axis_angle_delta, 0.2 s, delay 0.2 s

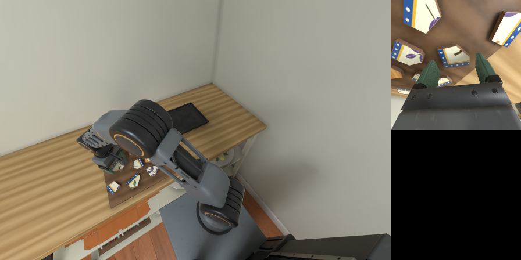R 455 298 50, 0 0 -100, -71 71 0, 76. Base. Camera 7 128 646, 56 -33 -76, -51 -86 0

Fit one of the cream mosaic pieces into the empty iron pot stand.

position: 0.1 0.0 -1.7; rotation: -0.86 0.51 0.01 0.5; gripper: 7.3
base: 0.0 0.0 0.0
